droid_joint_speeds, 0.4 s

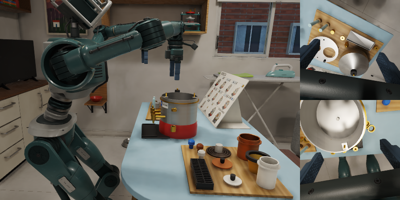R joints 111 15 -92 81 -71 97 -114, 471 -26 295, 0 0 -100, 0 -100 0, 110. L joints -5 116 22 108 121 -94 30, 360 385 329, 2 -2 -100, -7 100 -2, 110. Torso joints 339. Base. Camera 266 -1037 428, 9 97 -24, 100 -9 2

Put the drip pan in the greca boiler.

[0.00, 0.00, 0.00, 0.00, 0.00, 0.00, 0.00, 0.00, 0.43, -0.27, -0.51, -0.29, -0.13, -0.02, 0.20, 0.00, 0.002, 0.000, 0.000, 0.000]
